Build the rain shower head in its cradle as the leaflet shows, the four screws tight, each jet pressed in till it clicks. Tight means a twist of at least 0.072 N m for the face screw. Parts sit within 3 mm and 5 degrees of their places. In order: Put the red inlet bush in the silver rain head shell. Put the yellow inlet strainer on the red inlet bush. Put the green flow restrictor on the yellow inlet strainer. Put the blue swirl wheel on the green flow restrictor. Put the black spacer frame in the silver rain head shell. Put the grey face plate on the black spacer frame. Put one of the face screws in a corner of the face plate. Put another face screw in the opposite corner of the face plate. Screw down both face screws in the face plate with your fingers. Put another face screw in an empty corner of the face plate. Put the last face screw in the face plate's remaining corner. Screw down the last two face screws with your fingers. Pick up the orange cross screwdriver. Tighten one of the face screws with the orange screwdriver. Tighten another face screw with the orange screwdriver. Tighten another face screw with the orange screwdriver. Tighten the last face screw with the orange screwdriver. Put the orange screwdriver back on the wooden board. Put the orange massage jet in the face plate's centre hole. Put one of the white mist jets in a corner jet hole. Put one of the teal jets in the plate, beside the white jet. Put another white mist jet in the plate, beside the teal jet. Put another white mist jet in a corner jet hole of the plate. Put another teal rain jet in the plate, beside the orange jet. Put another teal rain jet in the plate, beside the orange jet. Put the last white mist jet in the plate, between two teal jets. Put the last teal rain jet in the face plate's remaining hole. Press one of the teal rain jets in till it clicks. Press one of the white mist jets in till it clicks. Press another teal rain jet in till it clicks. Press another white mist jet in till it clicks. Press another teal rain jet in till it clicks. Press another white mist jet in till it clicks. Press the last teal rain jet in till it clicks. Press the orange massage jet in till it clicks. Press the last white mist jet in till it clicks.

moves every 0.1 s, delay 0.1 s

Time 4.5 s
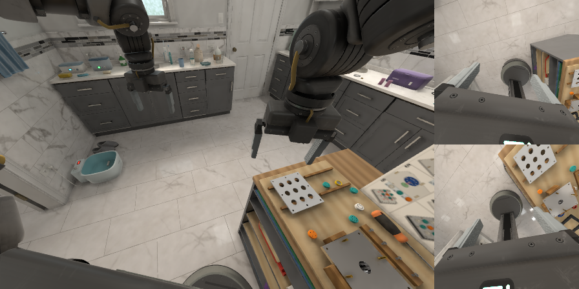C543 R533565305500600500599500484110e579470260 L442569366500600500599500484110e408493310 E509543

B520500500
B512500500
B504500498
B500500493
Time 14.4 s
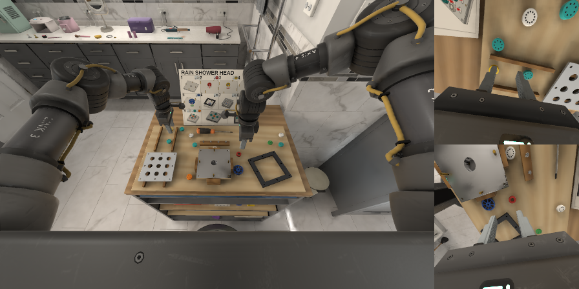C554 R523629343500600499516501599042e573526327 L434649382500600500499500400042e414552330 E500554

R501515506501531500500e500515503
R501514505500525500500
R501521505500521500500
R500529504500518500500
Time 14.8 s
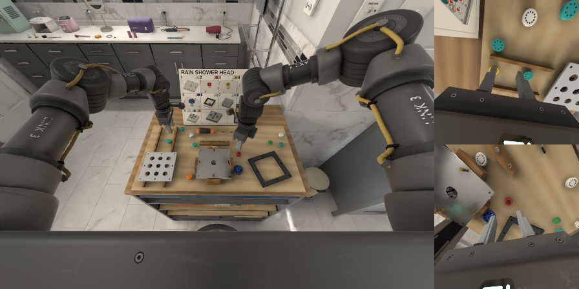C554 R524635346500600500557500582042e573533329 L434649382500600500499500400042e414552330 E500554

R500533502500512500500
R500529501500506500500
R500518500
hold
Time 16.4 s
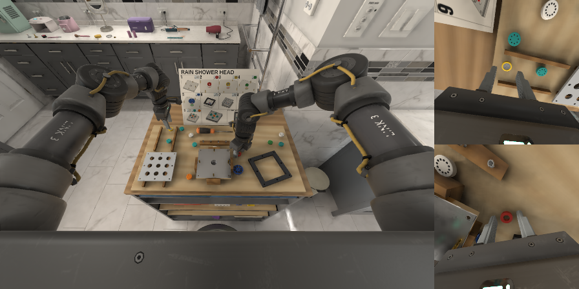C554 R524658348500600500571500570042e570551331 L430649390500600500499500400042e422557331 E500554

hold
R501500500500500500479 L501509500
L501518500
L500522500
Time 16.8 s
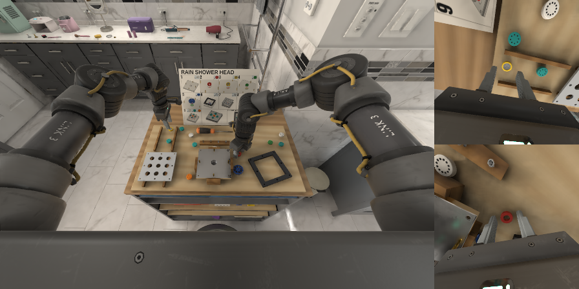C554 R524658347500600500571500570042e570551331 L429650390500600500499500400042e422557331 E500554

L500518501
L500512500
hold
R500500500500500500497
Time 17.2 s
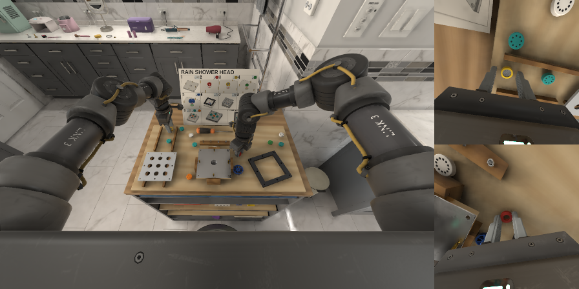C554 R524658347500600500571500570024e570551331 L430658390500600500499500400042e426564330 E500554

hold
hold
R500495500 L500500500500500500479
R499488499
R496474497
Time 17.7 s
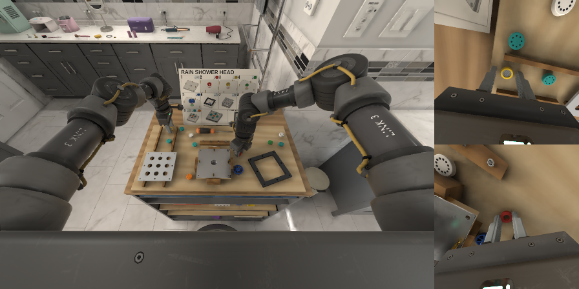C554 R524657347500600500571500570023e570550331 L430658390500600500499500400042e426564330 E500554

R492463495
R487455492
R481456488500500500500e491466497
R470471481 L500499500500500500495
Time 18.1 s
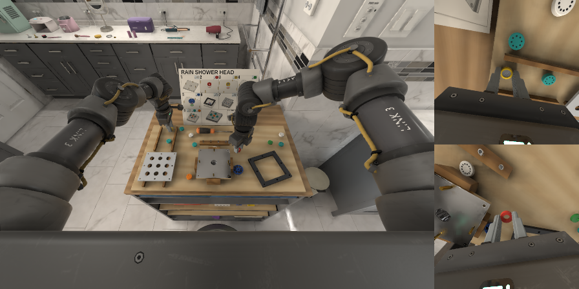C554 R521643346500600500571500570023e570541330 L430658390500600500499500400025e426564330 E500554

R459489475
R454499472 L499500500
R454501473
R460508476
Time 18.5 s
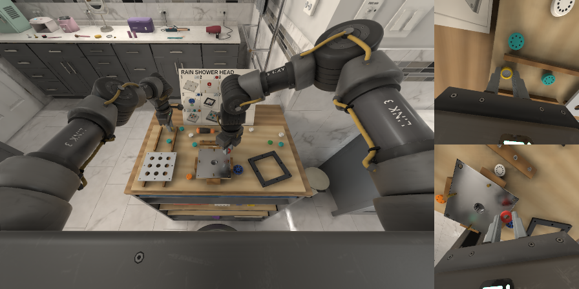C554 R506636337500600500571500570023e559536330 L430657390500600500499500400025e426564330 E500554

R469515480
R482519488e479514499
R494519496e491512500
R500513500
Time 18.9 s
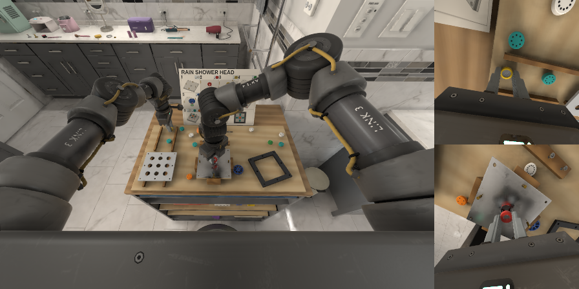C554 R493641329500600500571500570023e546542330 L430658390500600500499500400025e426565330 E500554

hold
hold
hold
hold
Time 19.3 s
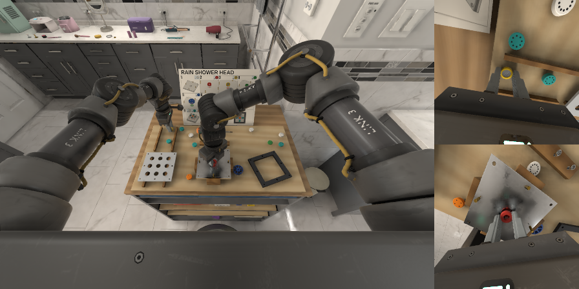C554 R493645328500600500571500570023e545544329 L430658390500600500499500400025e426565330 E500554

hold
R501501502
R501502503
R500502502
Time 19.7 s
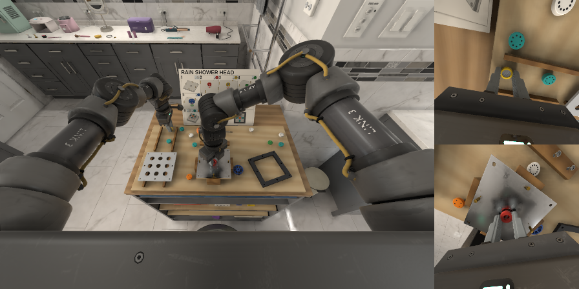C554 R493645329500600500571500570023e545544330 L430658390500600500499500400025e426565330 E500554

R500502500
R500503500
R500503500
R500503500
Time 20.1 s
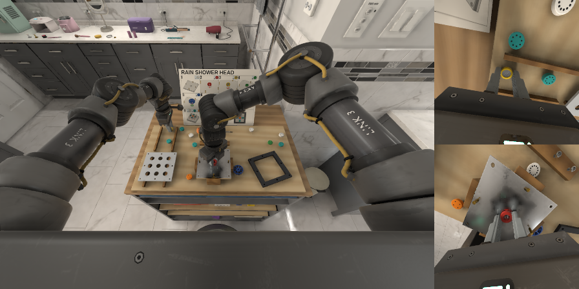C554 R493646329500600500571500570023e545545330 L430658390500600500499500400025e426565330 E500554

hold
R500501500
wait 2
R500500500500500500511
hold
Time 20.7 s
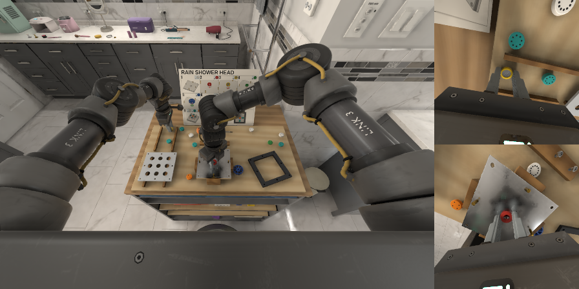C554 R493647329500600500571500570023e545545330 L430658390500600500499500400025e426565330 E500554

hold
hold
hold
hold
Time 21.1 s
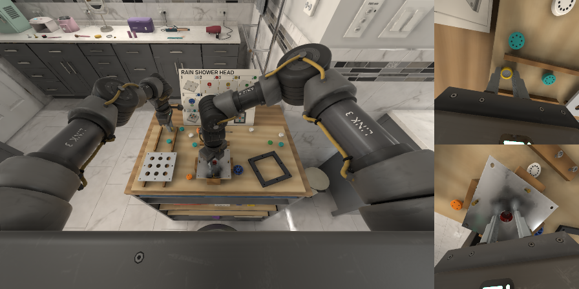C554 R493647329500600500571500570034e545545330 L430658390500600500499500400025e426565330 E500554

R502487500501500500507 L504489496
R505475502 L511479490
R519475508500500500500 L522475479
R534483515e534483502 L532480468
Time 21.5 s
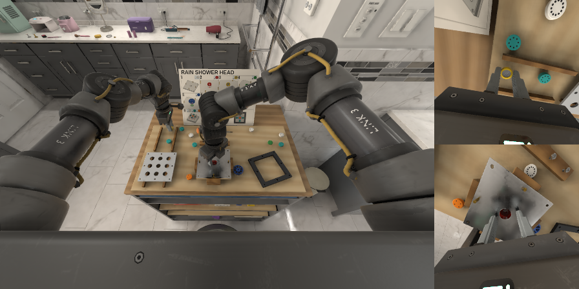C554 R494642330500600501571500570041e547542329 L431654388500600500499500400025e422560330 E500554

R546491521e543488502 L538482464
R550497524e544492500 L540484464
R551502524e544498499 L540485463
R550504524e541499497 L538485463
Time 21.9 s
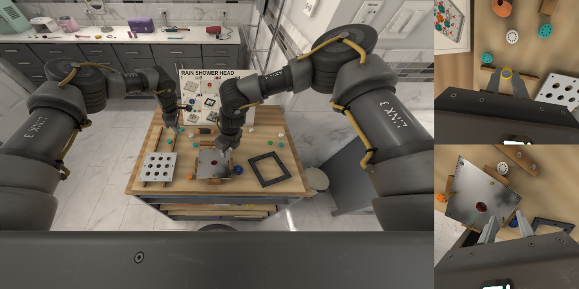C554 R510638337500600500571500570041e563537330 L446647375500600501499501400025e412551330 E500554

R548506524e538501496 L538485463
R549509523e536504495 L538486462e512488501
R550511524e535505494 L539486463e517484502
R550512524e531506494 L540489462e521488502
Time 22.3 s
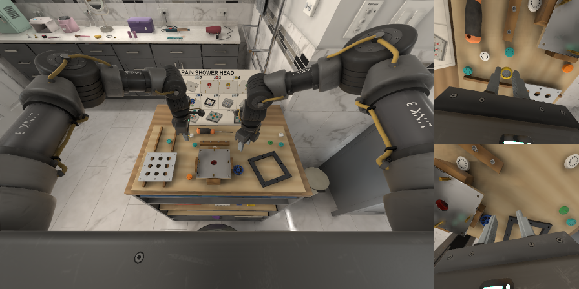C554 R531640347500600500571500570041e579537329 L461640360500600501499501400025e414547330 E500554

R549512524e527506493 L540492462e522495504
R548512523e527507493 L539495462e529493502
R547512523e527515492 L539498462e533490502
R545511522e523516493 L538501463e535495501
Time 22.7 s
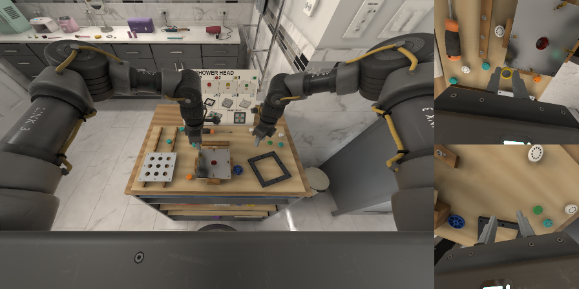C554 R551645357500600500571500570041e591540326 L478637344500600501499501400025e424543331 E500554

R539509518 L534507468
R529507514 L528514474
R514503508 L515519485
R504500503 L505520493
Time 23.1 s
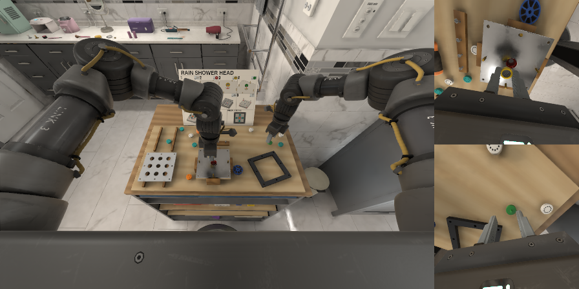C554 R566649365500600500571500570041e597545324 L491639331500600500499500400025e436544331 E500554

R499499500 L500513499
hold
hold
hold
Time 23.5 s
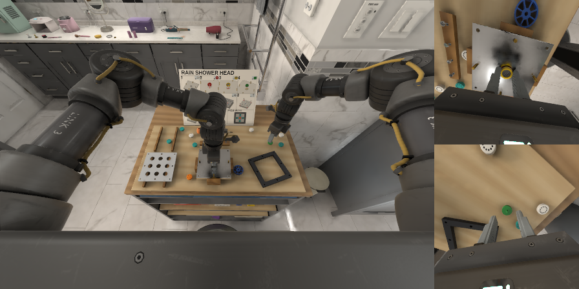C554 R568649365500600500571500570041e599546323 L493645329500600500499500400025e439548331 E500554

hold
R499510501 L499501501
R499519501 L498502501
R500523500e499523502 L499503500
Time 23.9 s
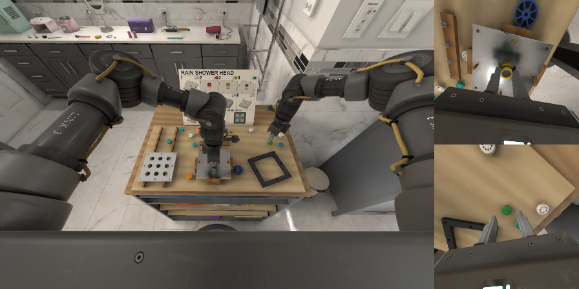C554 R568651366500600500571500570041e598547324 L493645329500600500499500400025e439548331 E500554

R501518501 L500503500
R501511500 L500503500
R500504500 L500502500
L500503499
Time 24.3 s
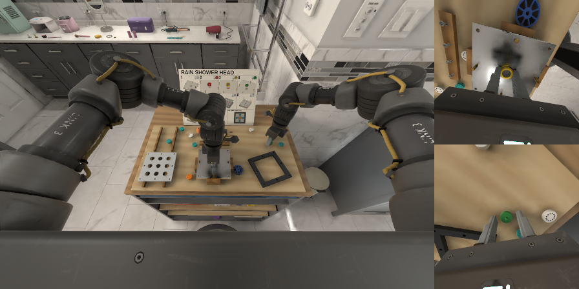C554 R568658366500600500571500570041e597553324 L493646329500600500499500400025e438549331 E500554

L500503499
hold
hold
R500500500500500500480 L499502500
L499501501
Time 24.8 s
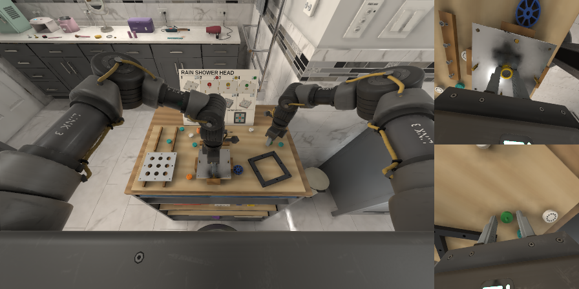C554 R568658366500600500571500570041e597554324 L493646330500600501499501400025e439549331 E500554

hold
L498501500
L498501498
hold
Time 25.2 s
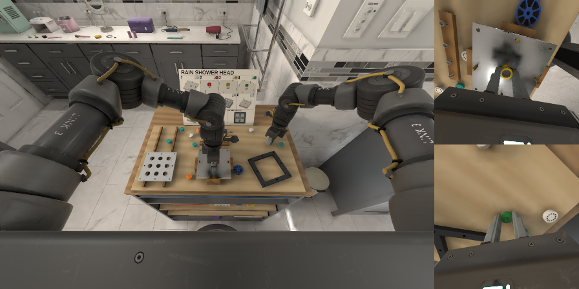C554 R568658366500600500571500570025e597554324 L493646330500600500499500400025e438549331 E500554

R500500500500500500496 L499501497
L500501497
L501501498
L502500500
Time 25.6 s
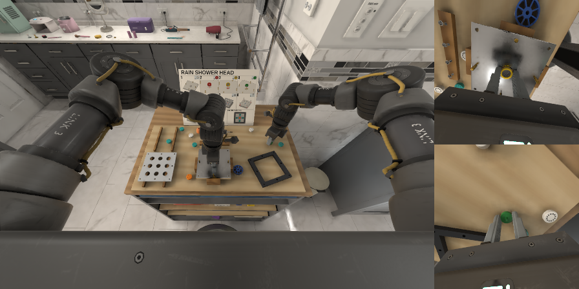C554 R568658366500600500571500570024e597554324 L493646329500600501499501400025e439550331 E500554

L502500501
L501500502
L500500502
L500500502
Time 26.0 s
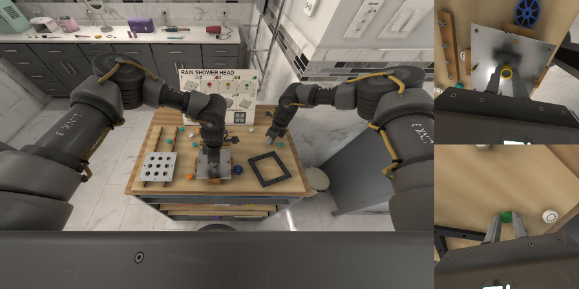C554 R568658366500600500571500570024e597554324 L493646329500600500499500400025e439550331 E500554

L499500502500500500500
L498500502
L498501501
L499502500
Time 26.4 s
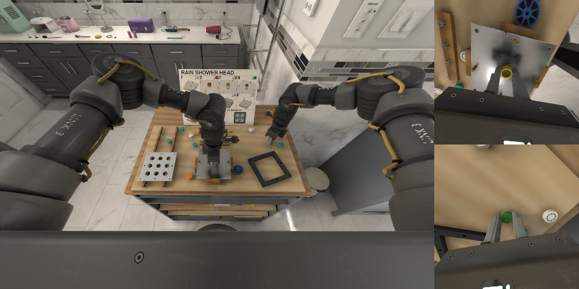C554 R568658366500600500571500570024e597554324 L493646330500600499499499400025e439550331 E500554

hold
hold
hold
L500500500500500500510
hold
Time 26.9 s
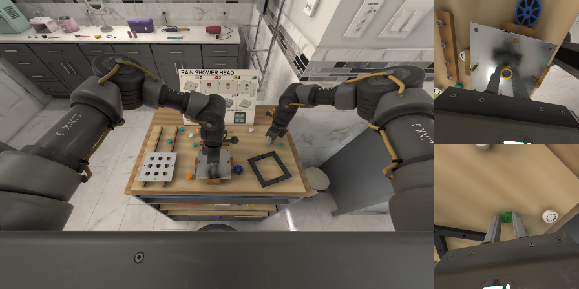C554 R568658366500600500571500570024e597554324 L493647329500600500499500400025e439550331 E500554

hold
hold
hold
hold
R493488497 L499486500500501500537
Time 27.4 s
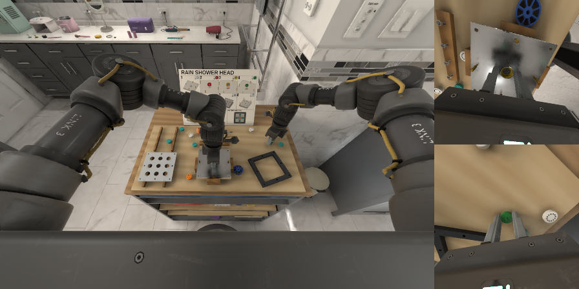C554 R568658366500600500571500570024e597554324 L493647330500600500499500400035e439550331 E500554

R485477492 L497474500500503501500e496477500
R470474485 L492474500502510502500e497474499
R456479478 L485483499503518504500e497480499
R448483475 L478492500503526506500e496485499
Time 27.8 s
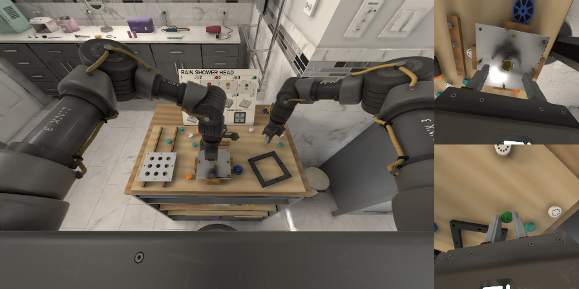C554 R559650362500600501571500570024e597549324 L491639330498600502489501401072e438543331 E500554

R448484476 L472498502504532508500e498484498
R448484476 L469500502505536508500e496486498
R449483476 L469498502505538509500
R449484474 L469499501505538509500
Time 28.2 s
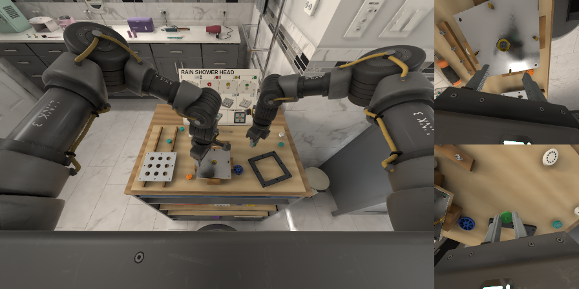C554 R538643352500600501571500570024e588545327 L480637330490599511446504416072e436537330 E500554

R449485474 L469500501506538508500
R448487475e460494506 L470499502507538507500
R448491475e455493504 L471499503508538506500
R447495474e454499503 L472500503509539504500
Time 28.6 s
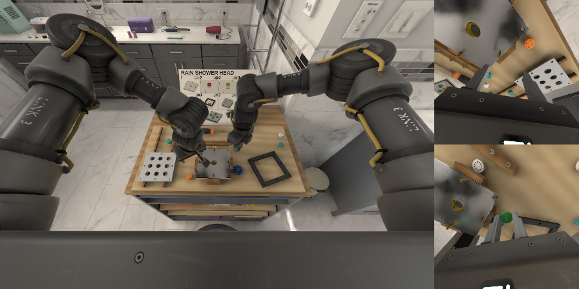C554 R517638341500600500571500570024e573543330 L467637331489596526410501457072e431534330 E500554

R449498475e455504501 L473501502509538502500
R453504478e456508499 L475503502510537500500
R462512482e463512498 L476506501509536499500
R475515488e475513498 L478506501508533498500
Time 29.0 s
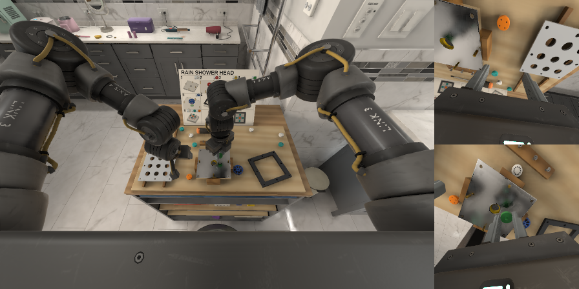C554 R497638332500600500571500570024e554543331 L457638332505591540400502509072e414536329 E500554

R489517495 L481505500507530497500
R498516499 L483505499507528497500
R501510499 L484505499506528496500
L483505499505528495500
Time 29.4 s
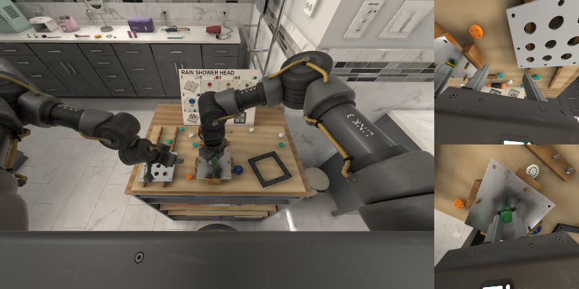C554 R493645329500600500571500570024e548549330 L449640331526587542413502550072e378550315 E500554

L482504499505530493500e445518441
R500500500 L480504498506534492500e457510446
L478505497506537490500e468506454
L477506496505537490500e480501469
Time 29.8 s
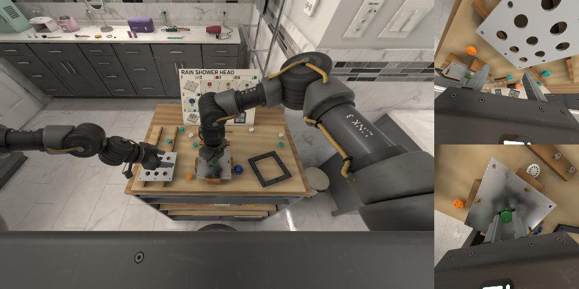C554 R493645330500600500571500570024e548549330 L441643331550581531443503582072e355558292 E500554

L477506496504535491500e491500485
L481504497504530493500e498499497
L484503497503524494500
L489503497502518496500
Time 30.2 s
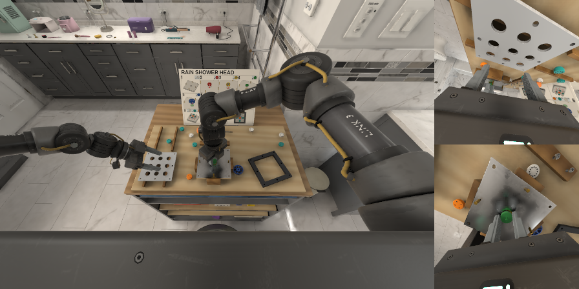C554 R493645329500600500571500570024e548549330 L431645329568573508486502599072e349558284 E500554

L493502498501511497500
L497500499501505499500
L499500499
hold
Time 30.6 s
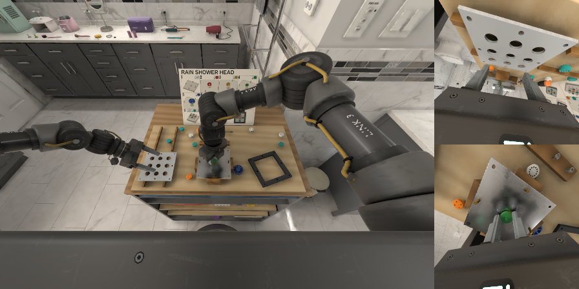C554 R493645329500600500571500570024e548549330 L429645328571570500500500600072e350558285 E500554

hold
R501501499 L501508500
R501502499 L501516501
R500503500 L501518501
R500503500 L500514501
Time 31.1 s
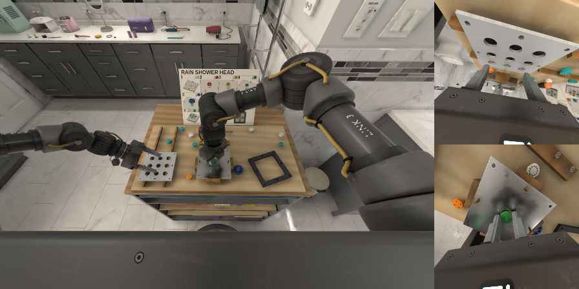C554 R493645329500600500571500570024e548549330 L429648329571570500500500600072e351560286 E500554

R500503500 L500510500
R500504499 L500507499
L501504499
hold
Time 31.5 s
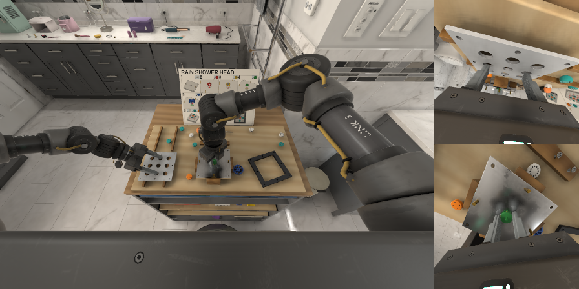C554 R493646329500600500571500570024e547551330 L429653329571570500500500600072e352562287 E500554

L500500500
hold
hold
R501500500500500500510 L500500500500501500460
L500500500500501500460
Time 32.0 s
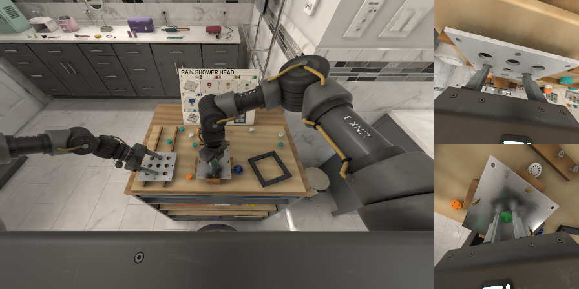C554 R493647329500600500571500570024e547551330 L429653329571571500500500600072e352562288 E500554

L500500500500500500460
hold
L500500499500500500460
L500500500500500500490
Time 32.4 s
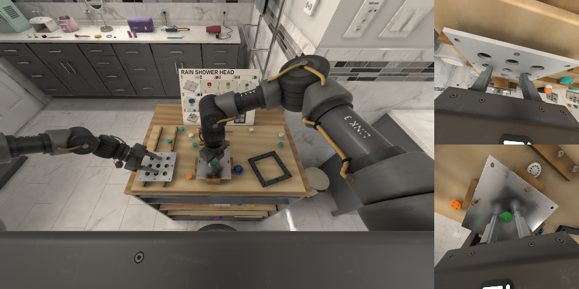C554 R493647329500600500571500570034e547551330 L429653329571571499501500600058e352562288 E500554

L500500500500500500490
L500500500500500500490
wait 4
R501488500500500500529
R503477500500498500500
R513475498500493500500
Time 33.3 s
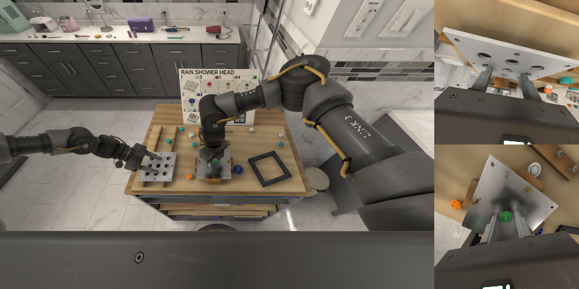C554 R493645329500600500571500570034e548550330 L429653329571570499501500600058e352562288 E500554

R524481496500487500500e522480501
R532490495500484500500e528485501
R534497495500483500500e531491501 L501500500
R534502495499482500500e530497500
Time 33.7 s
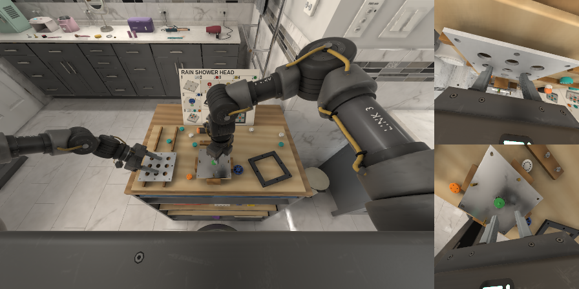C554 R501637328500600501560500580043e556542331 L429654329571570499501500600058e352562288 E500554

R533505495499482500500
R533515495500483500500
R530524495500485500500
R522527496500489500500
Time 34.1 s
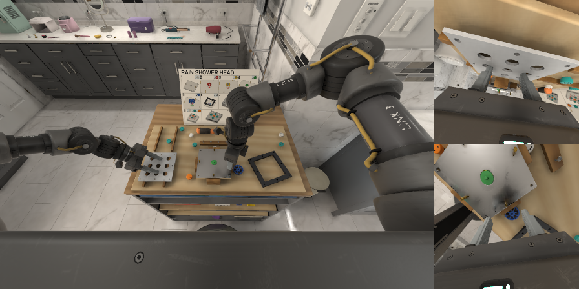C554 R515640326500600500538500593063e569543331 L429654329571570499501500600058e352562288 E500554

R513524498500493499500
R505514499
hold
hold
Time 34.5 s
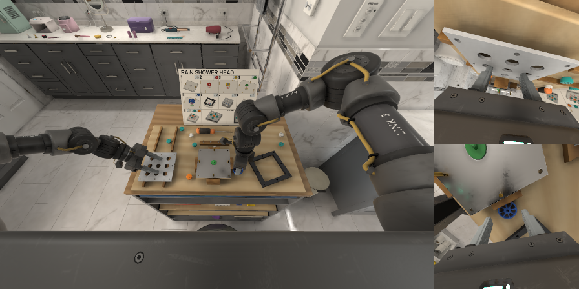C554 R521649325500600500527500596063e573549330 L429654329571570499501500600058e352562288 E500554

hold
hold
R500510501
R500519502
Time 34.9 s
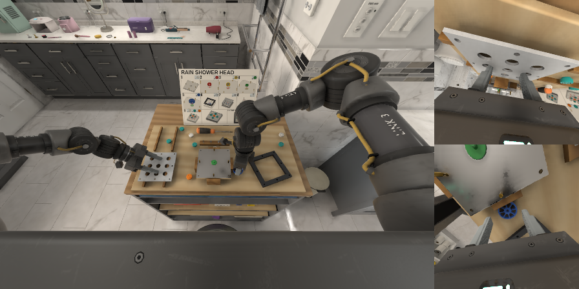C554 R521650325500600500527500596063e573549331 L429654329571570499501500600058e352562288 E500554

R501522501
R501518501e498510500
R500511500
R500504500
